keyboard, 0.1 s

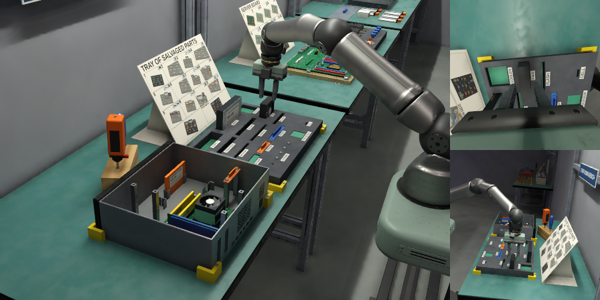R 174 686 1642, 0 100 0, 90 0 -44, 37. Base. Camera 800, 2 49 87, 100 -3 0

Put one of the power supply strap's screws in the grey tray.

> a4 r6 s15 x17
